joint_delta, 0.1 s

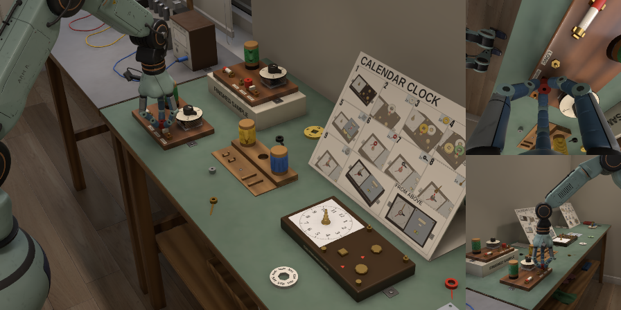R joints -27 33 92 -6 47 32, 461 245 54, 0 0 -100, 100 -1 0, 16, tips 0 -15 146, 16 8 146, -14 8 147. Torso joints 221. Camera -102 -1228 979, 38 74 -56, 87 -50 -6

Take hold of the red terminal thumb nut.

R499500500500497791485t500509496i485493492m513493493
